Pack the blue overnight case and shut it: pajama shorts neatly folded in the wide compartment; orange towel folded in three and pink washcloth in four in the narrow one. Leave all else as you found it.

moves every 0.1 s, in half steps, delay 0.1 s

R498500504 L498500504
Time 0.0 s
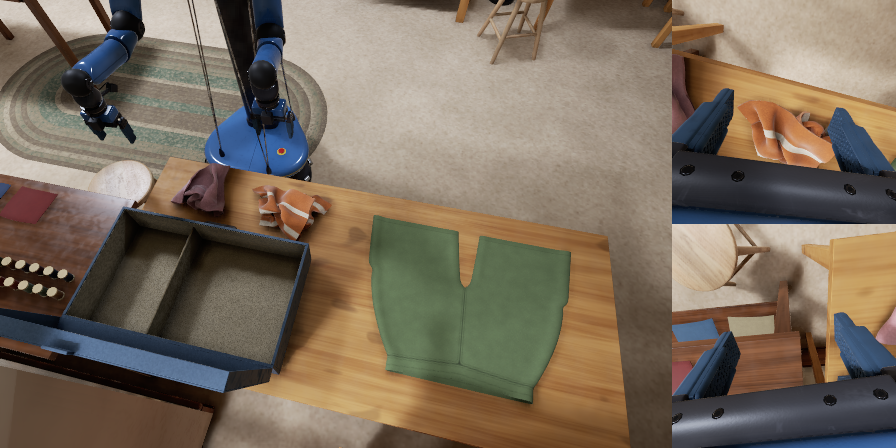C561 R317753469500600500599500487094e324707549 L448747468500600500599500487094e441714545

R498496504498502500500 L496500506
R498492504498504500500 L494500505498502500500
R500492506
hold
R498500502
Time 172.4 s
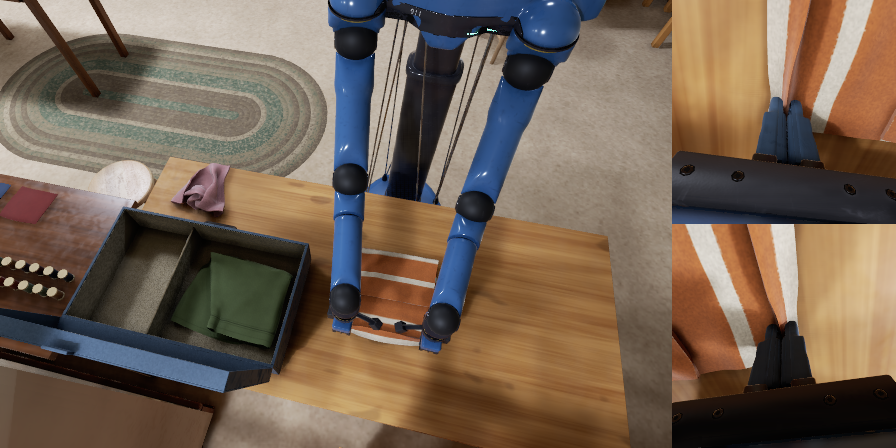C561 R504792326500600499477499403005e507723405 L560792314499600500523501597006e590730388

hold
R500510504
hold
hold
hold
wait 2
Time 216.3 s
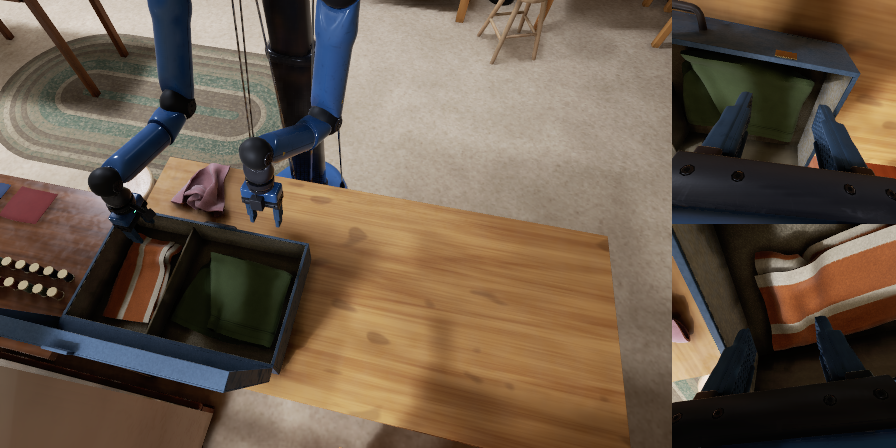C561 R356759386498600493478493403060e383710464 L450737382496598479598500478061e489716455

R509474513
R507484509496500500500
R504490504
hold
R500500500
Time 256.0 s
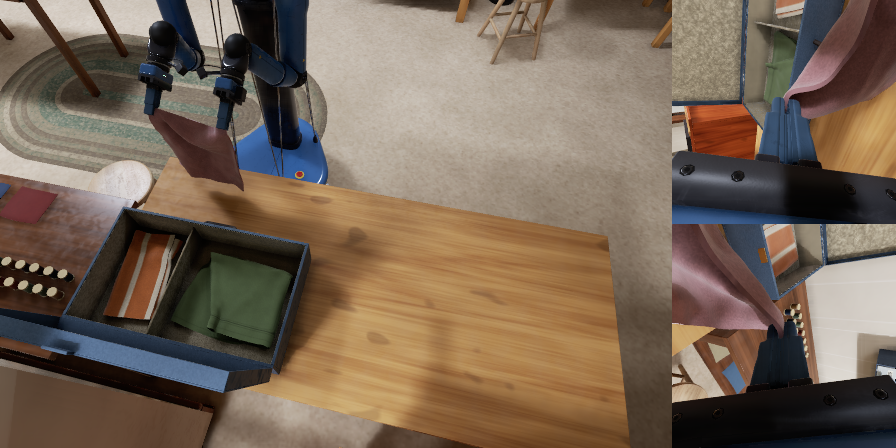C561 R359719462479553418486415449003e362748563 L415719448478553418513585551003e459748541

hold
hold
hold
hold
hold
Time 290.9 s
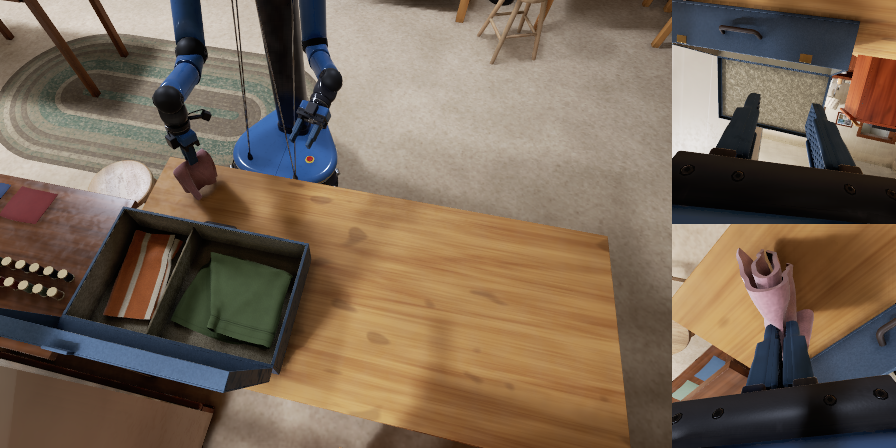C561 R381755447498599486571492430007e375720533 L468744455458531414590500456047e474748582

R456500502496530496500
R454500502494532496500
R452500502494532496500
R450500504496532496500
R448500504496532496500
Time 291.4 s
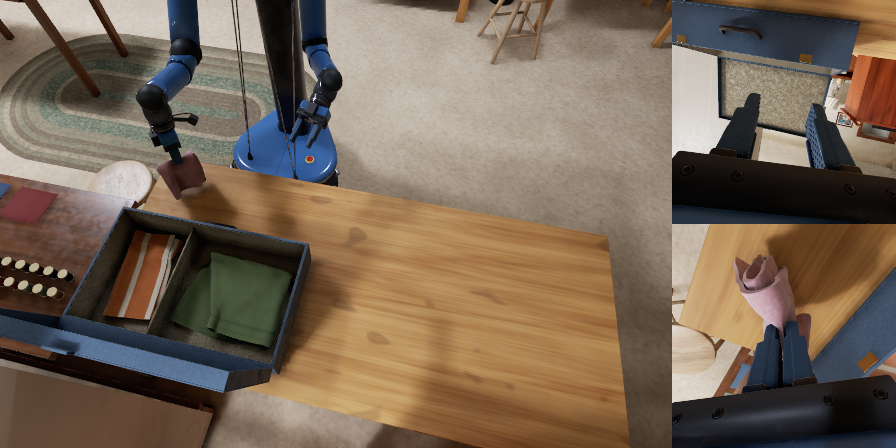C561 R369755447498598483548486413007e370722535 L468744455458531414590500456047e474748582

R444500501496532496500
R442500501494530496500
R440500501495530494500
R438500503496532494500
R436498503496532496500
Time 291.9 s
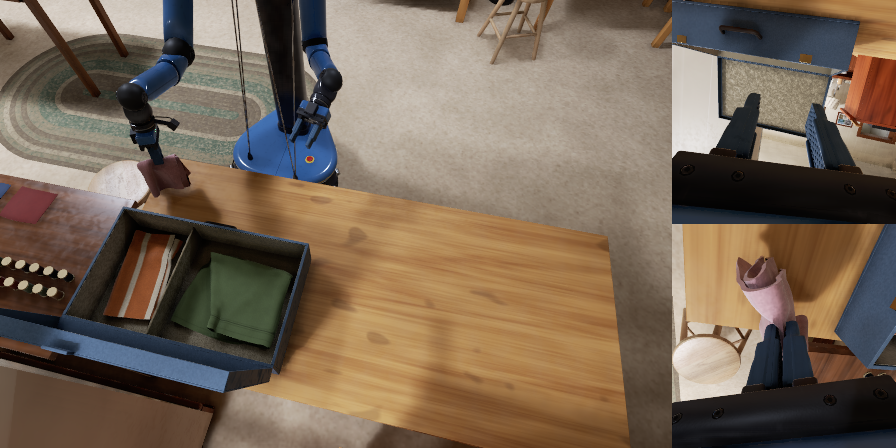C561 R354755446498598480520481404007e363722536 L468744455458531414590500456047e474748582

R434500503496532496500
R432502502496530496500
R436500501494528496500
R444500501496524498500
R454500502498520498500
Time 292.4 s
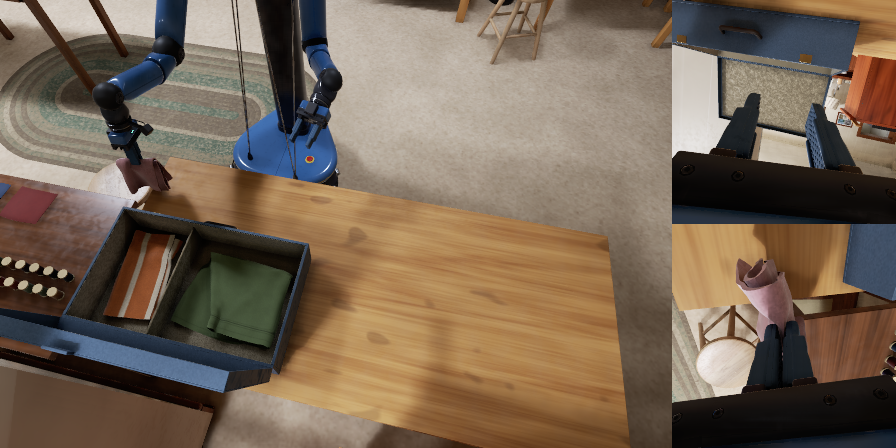C561 R336755446496597477491477403007e355720535 L468744455458531414590500456047e474748582

R466500503498514498500
R482500503498508498500
hold
hold
hold
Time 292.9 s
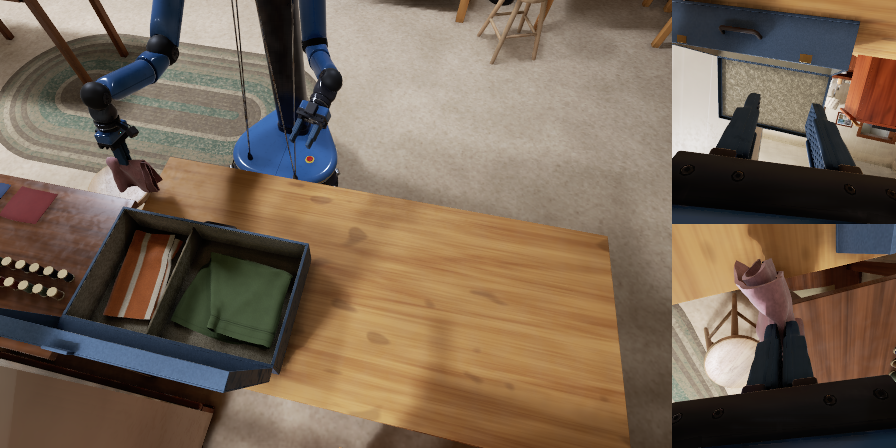C561 R329755446495597477480476405007e352719535 L468744455458531414590499456047e474748582

hold
hold
R500502502
hold
hold
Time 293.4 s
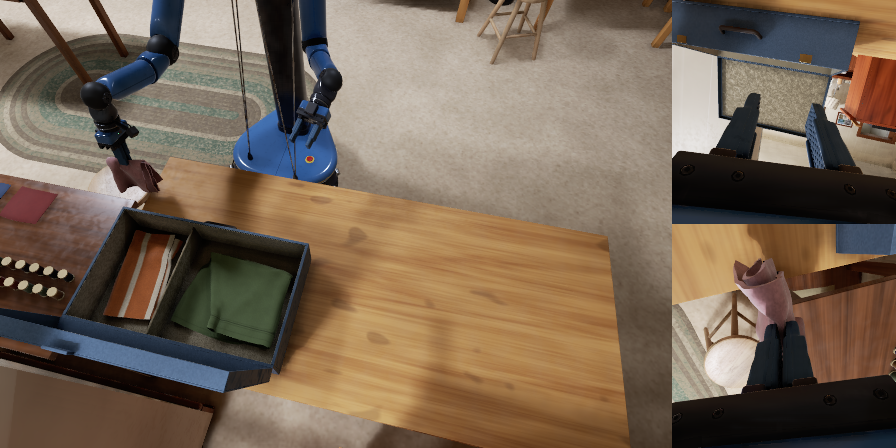C561 R329755446495597477480476405007e352719535 L468744455458531414590499456047e474748582

hold
hold
R498496502 L498494502
R498484502e507476493 L498482502e501484486
R500470504e506460495 L498468504e501466488
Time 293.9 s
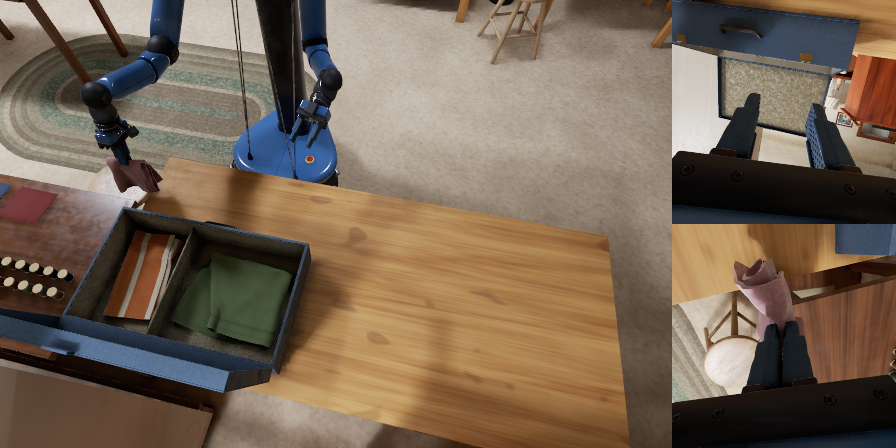C561 R329754445495597477480476405007e352719535 L468743455458531414590499456047e474748581

R500456504e507452493 L498458504e501458488
R500448504e505452490 L498450504e503460484
R498452504e505452490 L498452504e503462484
R498462504e505454492 L498458502e503462486
R498464502e507454493 L498462502e501462486
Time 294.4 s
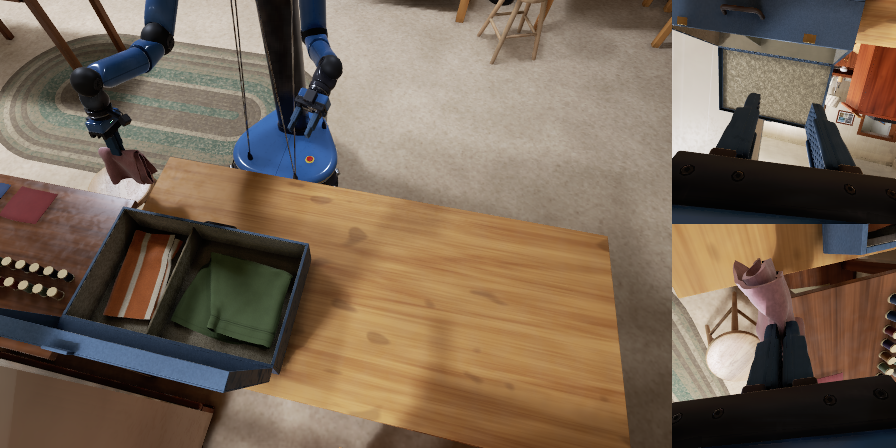C561 R329741446495597477480476405007e352708535 L468730455458531414590499456047e474738581

R498462502e507454493 L498462502e501462486
R498462502e507454493 L498462504e501462488
R500462504e507454493 L498462504e501462488
R500462504e507454493 L498462504e501460488
R498462504e507454493 L498462502e501460486
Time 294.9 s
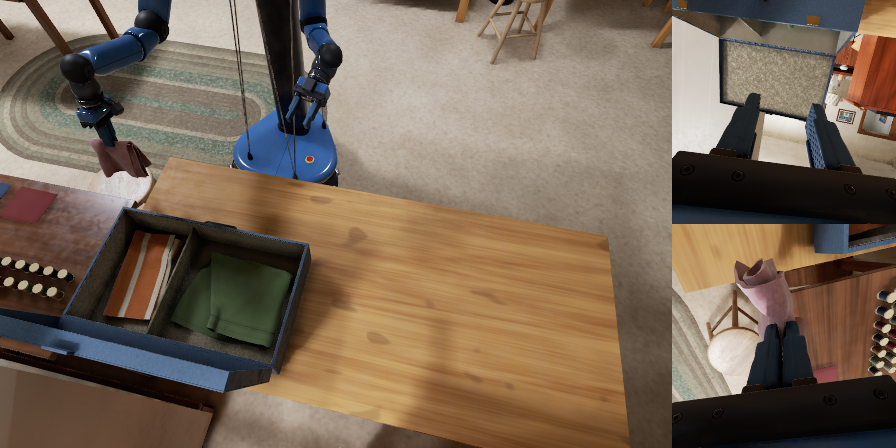C561 R329731446495597477480476405007e352698535 L468720455458531414590499456047e474727581

R498462504e507454493 L498462502e501460486
R498466504e507454493 L498466504e501460488
R498478502e506460495 L498478504e501464492
L498490504e501482490
R500500504
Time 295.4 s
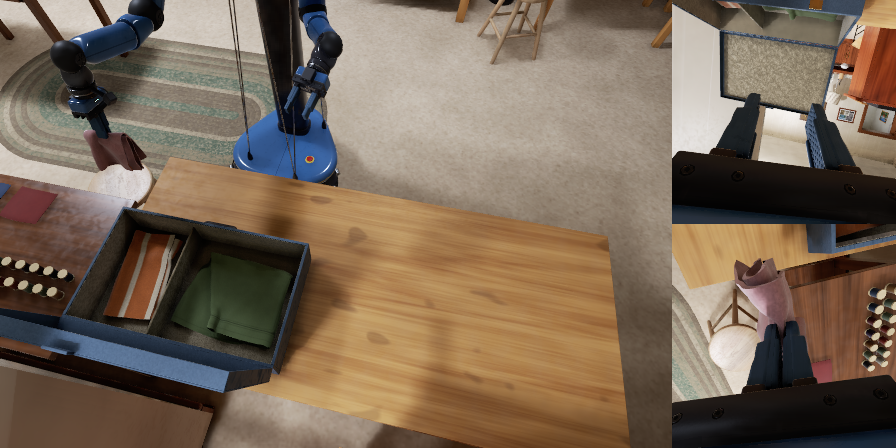C561 R329722445495597477480476405007e352687535 L468711455458531414590500456047e474716582

hold
hold
hold
hold
hold
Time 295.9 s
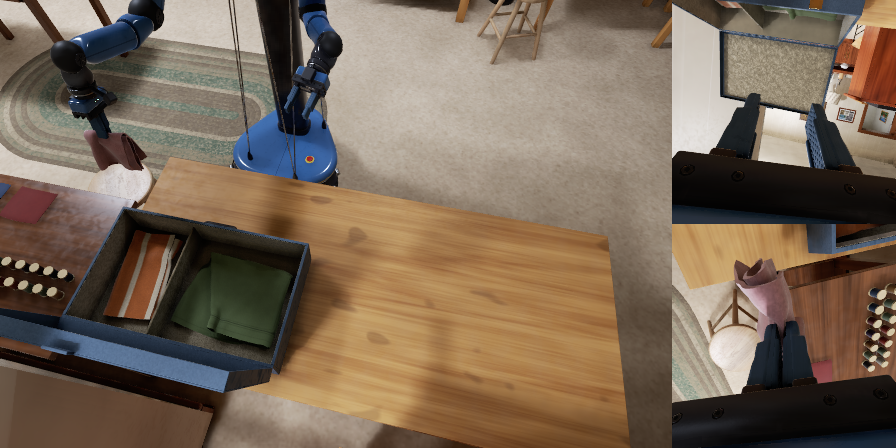C561 R329723445495597477480476405007e352687535 L468711455458531414590500456047e474716582

hold
hold
hold
B503501500
B506503500
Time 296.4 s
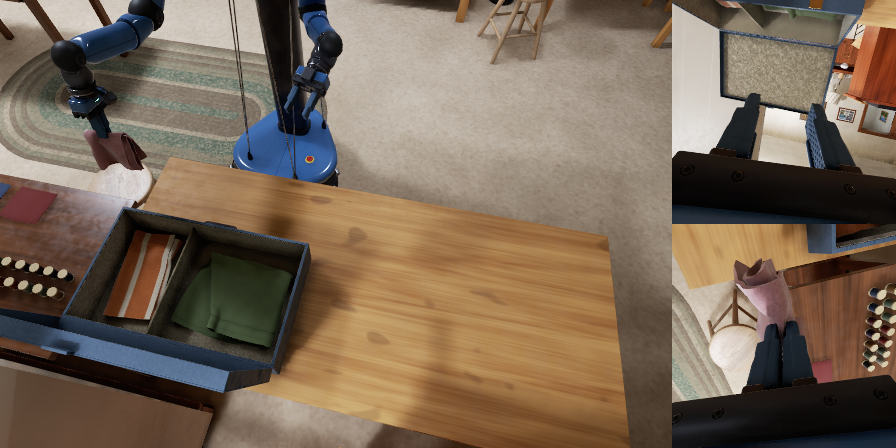C561 R329722445495597477480476405007e352687535 L468711455458531414590499456047e474716582

B509505500
L498504498 B512507499
B515508499
B518509499
B521510500
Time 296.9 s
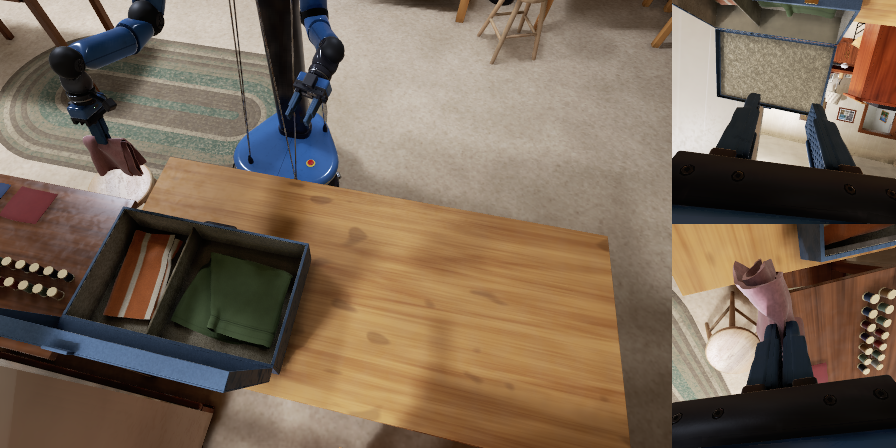C561 R330722439495597477480476405007e353687529 L470711448458531414590499456047e476716576

B523512499
B525513499
B527513498
B528513497
B530516499
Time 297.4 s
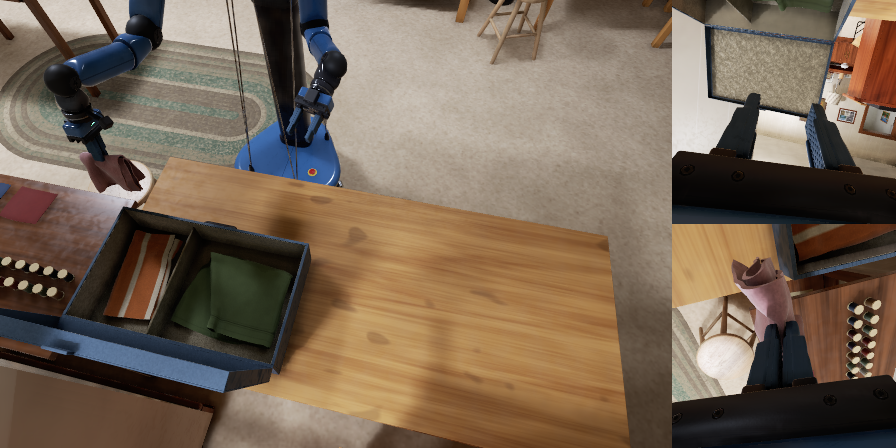C561 R332723423495597477480477405007e357687515 L471712432458531415590499456047e479716561

B532517500
B534518500
B534518500
B535518499
B537518498
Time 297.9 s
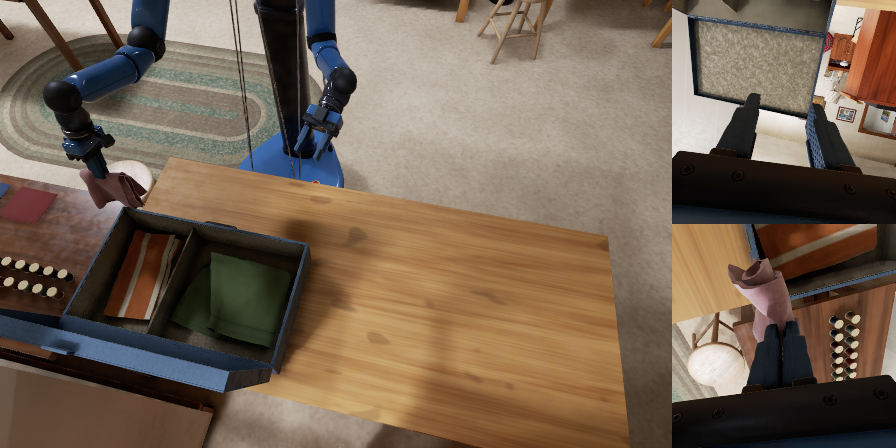C561 R339721407494597476480476405007e362686495 L478711415458530415590500455047e484716540

B538518498
B537518498
B535519498
B534519499
B533518499
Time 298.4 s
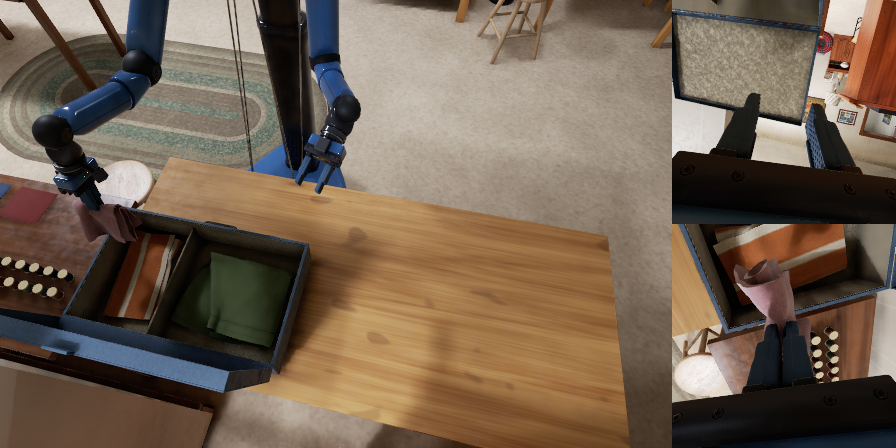C561 R341723383495597477479476405007e366686473 L480712390457531415589499455047e488716517

B533517499
B532516498
R496502498 B530515499
B528514499
B526513499
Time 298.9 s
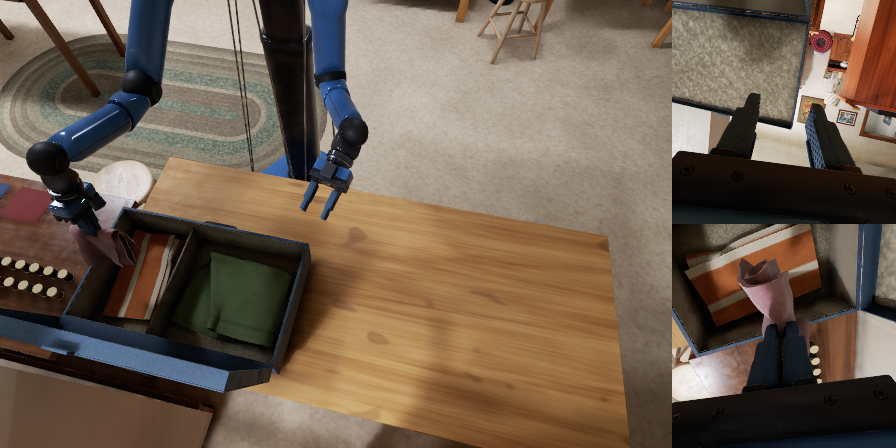C561 R344723364495597477479476405007e370686454 L484712371457531415589499454047e493716498

B523512499
B520511499
B518509499
B516508500
B513507500
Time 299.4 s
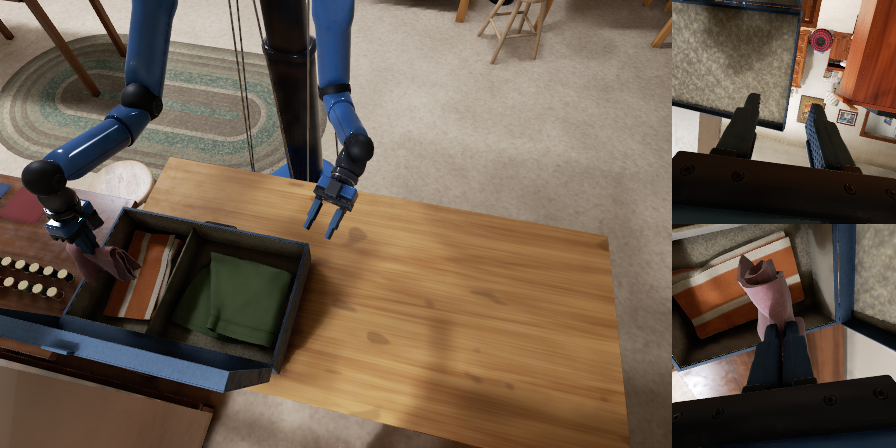C561 R347723353494597477478476405007e373686441 L487712359456531415589499454047e496716484

B510505499
B507503499
B504502500
hold
hold
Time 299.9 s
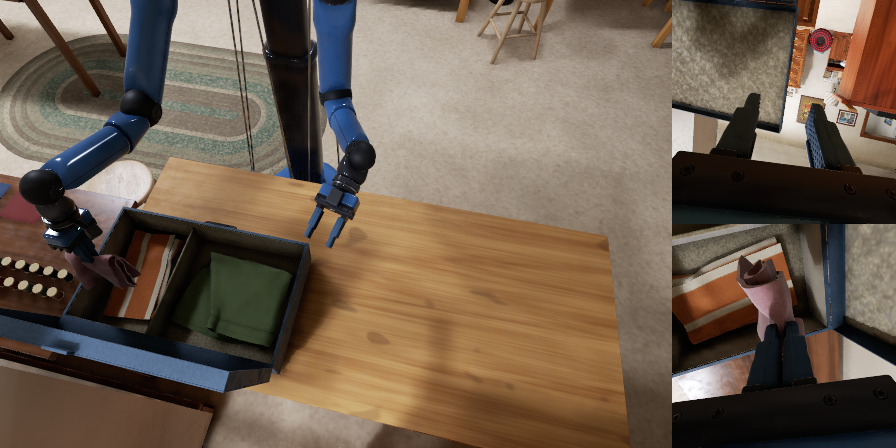C561 R348723348495597477478476405007e374686436 L487712354456531415589499454047e497716479

hold
hold
hold
hold
hold
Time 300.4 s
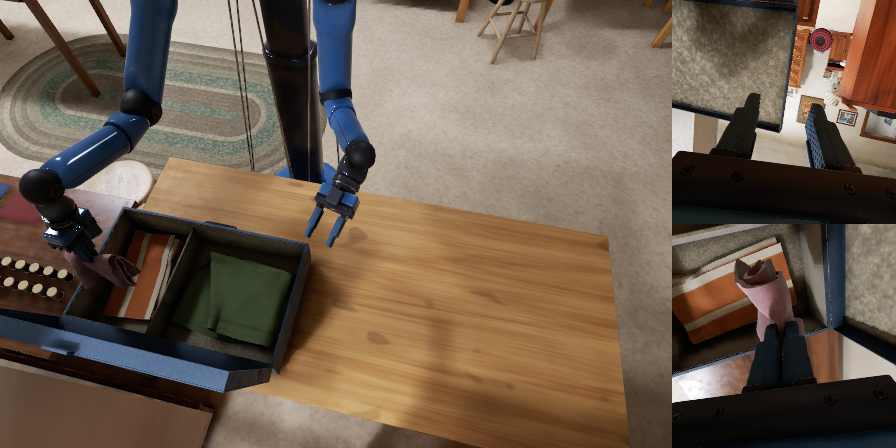C561 R348723348495597477478476405007e374686436 L487711354456531415589499454047e497716479

hold
hold
R500506496498500500500
R499514492494500502500
R497524488492498501500
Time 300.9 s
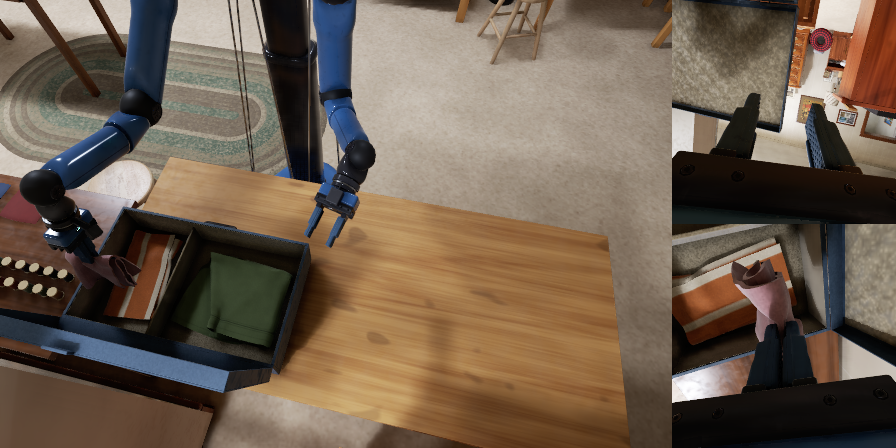C561 R348724348494597476478475406007e374686436 L487711354456531415589499454047e497716479

R497530484490498501500
R497536482488498503500
R498540480486496503500
R498542480486494503500
R495542482484496503500
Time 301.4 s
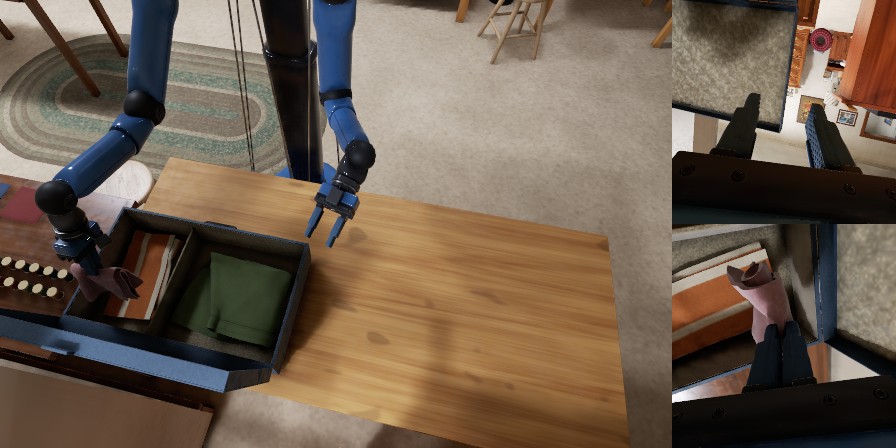C561 R347733343494594466482465408007e374688438 L487711354456531415589499454047e497716479

R495544484486498503500
R497544484486498503500
R497542484486498503500
R497544486486498503500
R497546486488500503500
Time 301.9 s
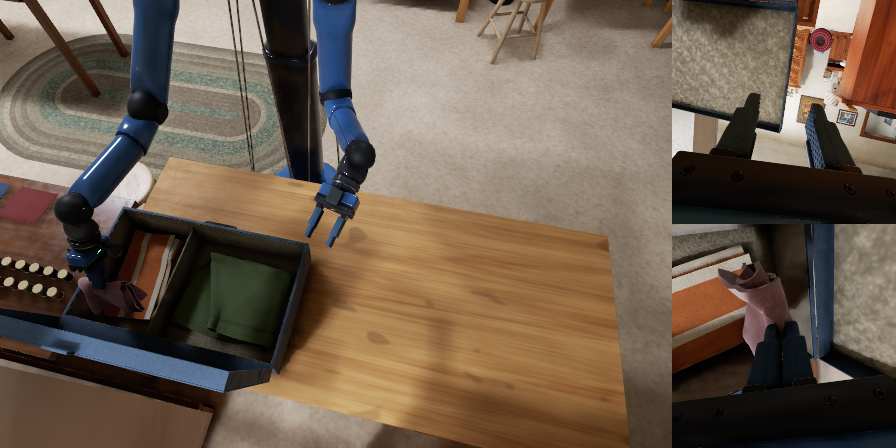C561 R346746338492589454485454413007e375691441 L487711354456531415589499454047e497716479

R497546490488500503500
R498542494488500501500
R500542502490500501500
R503538514
R506536529496500502500
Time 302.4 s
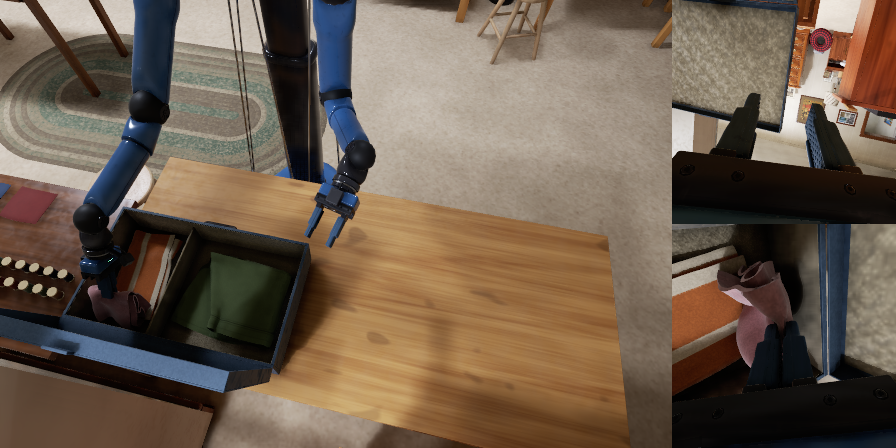C561 R346758336491584446486446417007e375692442 L487711354456531415589499454047e497716479

R507530535
R509524539496500500500
R509518541
R509518543
R509512539
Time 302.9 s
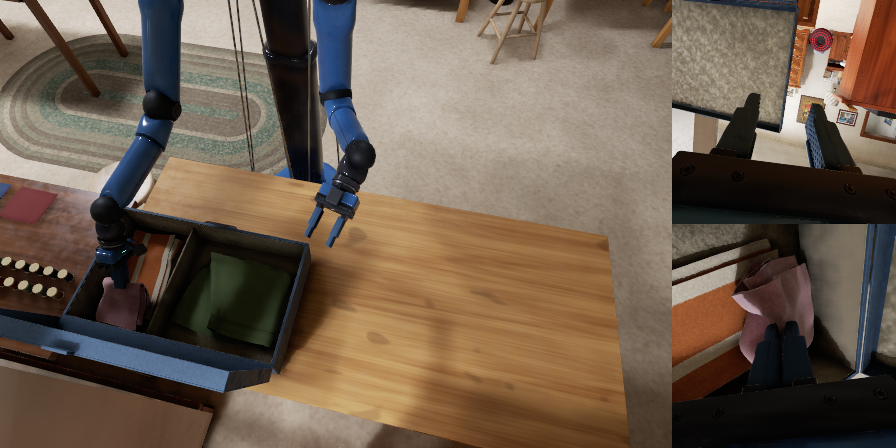C561 R348765347491583445486444418007e378701452 L487711354456531415589499454047e497716479

R509508537
R508504531
R506502523
R503500512
hold
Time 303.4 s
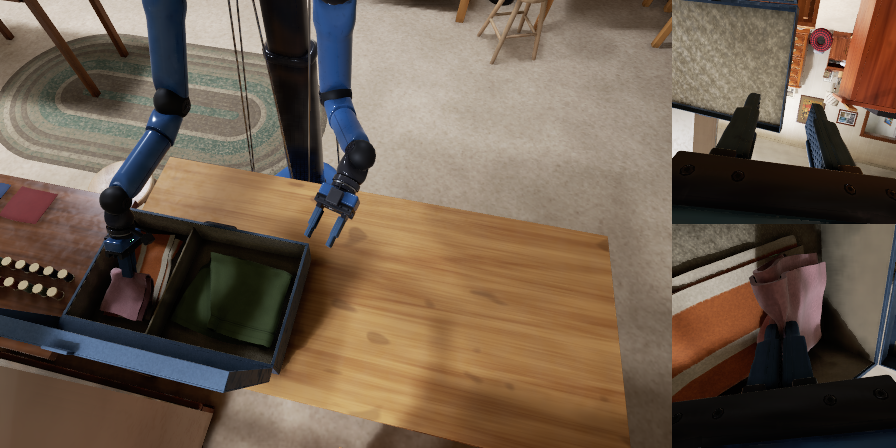C561 R350767355491583445486444418007e380707462 L487711354456531415589499454047e497716479

hold
hold
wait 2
R500498496
hold
hold
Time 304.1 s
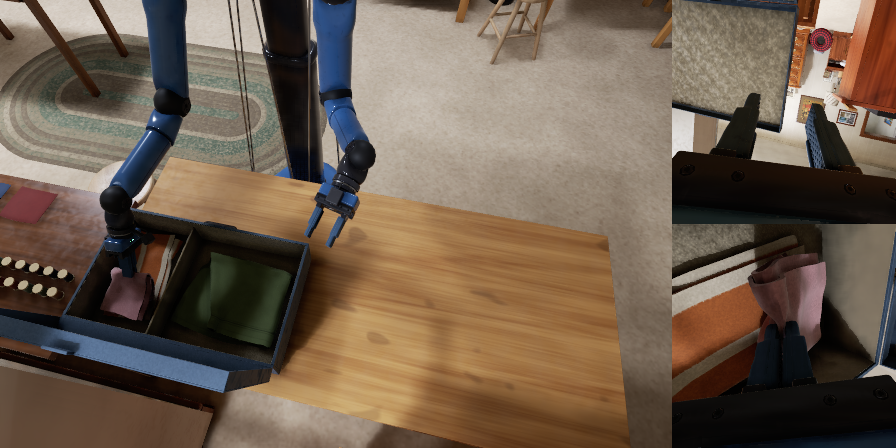C561 R350767355491583445486444418007e381707462 L487711354456531415589499454047e497716479

hold
R501498508
R503498514
R504502520502500500500
R504502526
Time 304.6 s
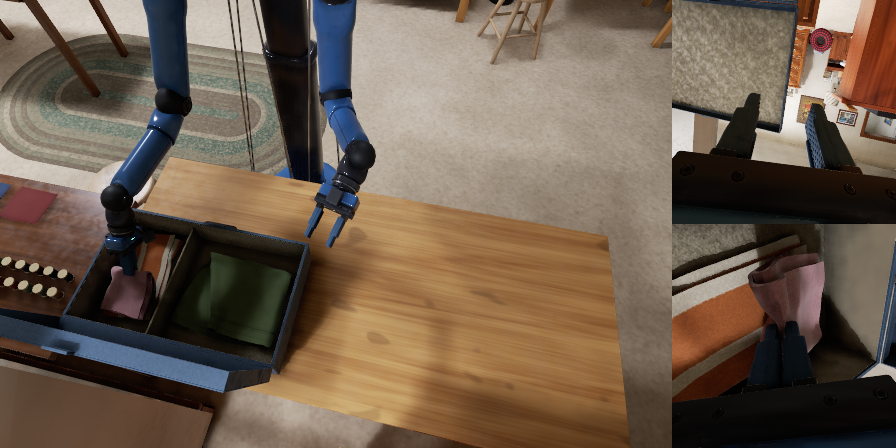C561 R350767356491583445486444418007e381707463 L487711354456531415589499454047e497716479

R504506528
R506508531502500500500
R506510531
R506512529502500500500
R504516526502500500500
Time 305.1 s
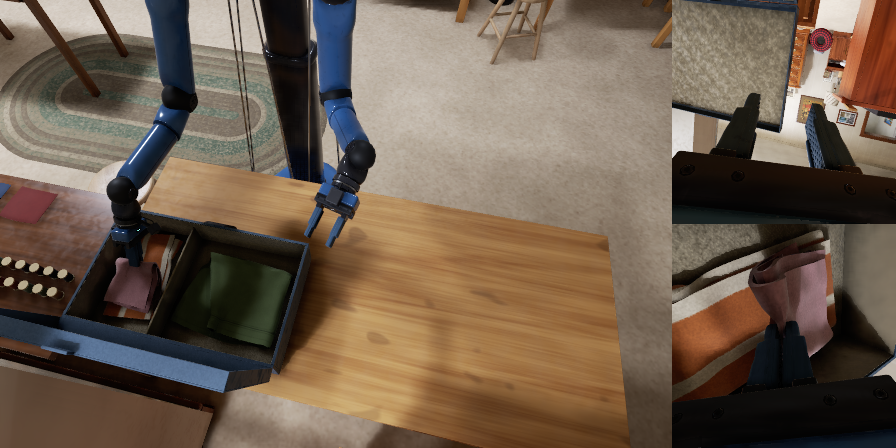C561 R351769364491584447486446417007e383710470 L487711354456531415589499454047e497716479

R504522524504500500500
R504526520504500500500
R505528518504500498500
R503526514504500498500
R503524512
